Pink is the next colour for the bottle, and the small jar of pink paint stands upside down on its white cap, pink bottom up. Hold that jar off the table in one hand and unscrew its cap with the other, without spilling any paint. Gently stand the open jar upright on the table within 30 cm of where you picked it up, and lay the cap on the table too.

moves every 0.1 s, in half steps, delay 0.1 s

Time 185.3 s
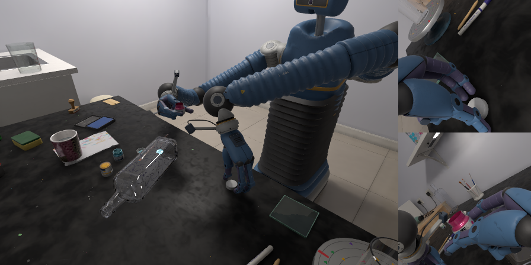C531 R487575412573504431432492427009t516530645i515570642m506538567r491536558e496623575 L521611368500600500448500585046t515489644i524428642m507428642r491469570e628523400

Lr500500501
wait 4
L504466500t500498500i499501500
L503434502498500499500t500494501i499503500m500502500r500500499
L497408510t500499500i500501500m499500500r500500501e489470519
L486400520500500500500t500501500m500501500r500500501e483466527
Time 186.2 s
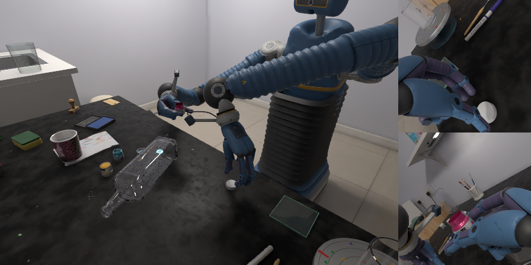C531 R487575412573504431432492427009t516530645i515570642m506538567r491536558e496623575 L521603368500600500448500585041t515485645i523430642m507429642r491469570e629520401

L476396530e475470532
L471398534e466474536
L470404538r500500499e464478539
L470400538e463478541
L468404541e457482544
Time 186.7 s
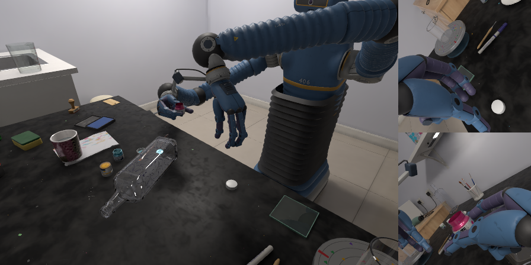C531 R487575412573504431432492427009t516530645i515570642m506538567r491536558e496623575 L514576376500600500448500585043t515487644i524430642m507429642r491468571e625509409

L463410546e451486550
L451436559e436500556
L439466571e425516561
L431480578e419524567
L433488579
